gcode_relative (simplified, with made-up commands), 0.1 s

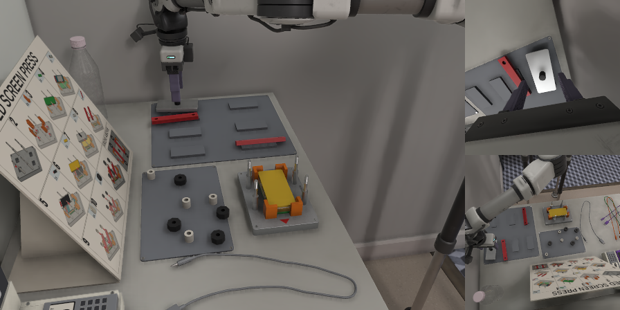R 845 -222 806, -1 0 -100, 12 -99 0, 61. Base. Camera 619 706 1268, 8 -82 -57, -100 -10 0

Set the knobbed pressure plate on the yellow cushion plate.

G91 G1 X-0.4 Y0.4 Z-1.2
